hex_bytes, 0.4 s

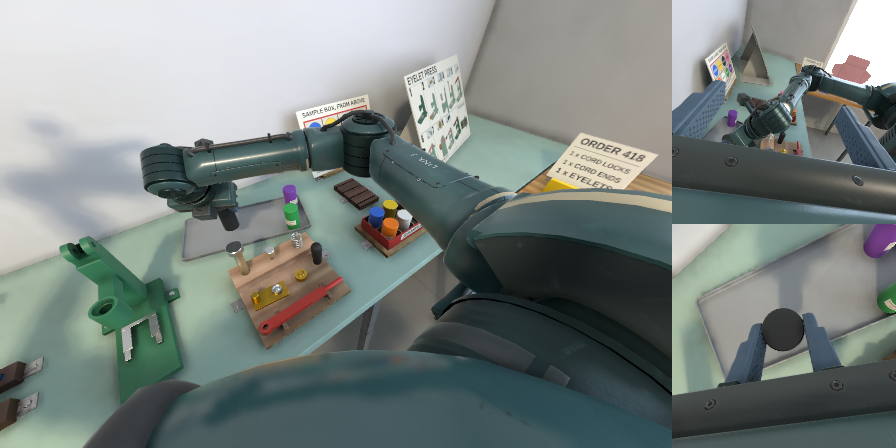R -264 355 411, -10 82 57, 99 1 16, 37. L -399 38 210, 82 7 57, 57 -7 -82, 110. Base. Head -36 45. Camera 468, 0 70 71, 100 0 0

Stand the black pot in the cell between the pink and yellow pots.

963B846376FD801951AF4800800800800800800000800800800800800
